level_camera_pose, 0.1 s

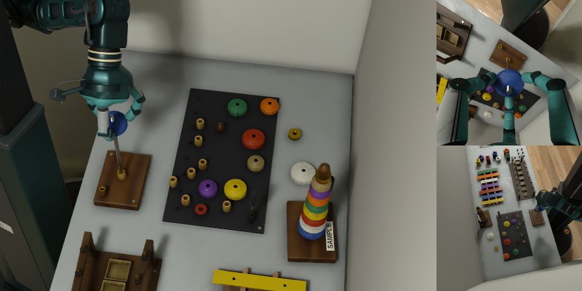R -197 1114 878, 0 100 2, 12 -2 99, 50, tips 0 -34 152, 29 17 152, -28 16 152. Base. Camera 1332, 1 81 59, 100 -1 0
R451779470500600502512498599050t500500500i500500500m500500500 B500500500

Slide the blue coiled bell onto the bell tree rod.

R451784470502599516512483598035t500507498i492494498m509493497
